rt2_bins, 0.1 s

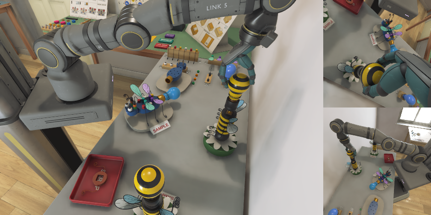R 561 -195 291, 35 -28 -89, -67 59 -45, 52, tips 12 8 105, 20 73 106, 6 73 106. Base. Camera 286 -567 594, 11 71 -70, 99 -16 -2

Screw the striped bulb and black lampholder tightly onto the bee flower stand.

0 128 128 127 128 128 128 139 128 128 128 128 128 128 128 128 128 128 128 128
